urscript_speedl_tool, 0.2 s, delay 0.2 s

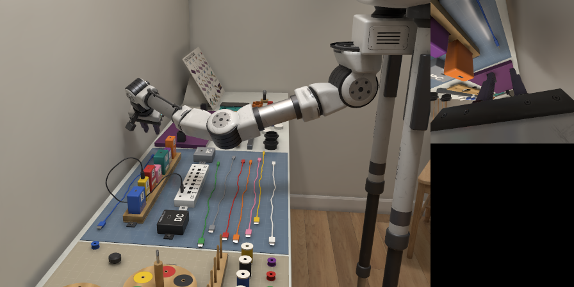R -240 506 1533, 6 79 61, -96 -11 25, 32. Base. Camera 1381, -1 34 94, 100 2 0

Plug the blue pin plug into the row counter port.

speedl(in_tool([0.058, 0.010, 0.087, 0.00, -0.24, -0.34]), a=5)
rq_move(180)
set_base([0.000, 0.000, 0.00])
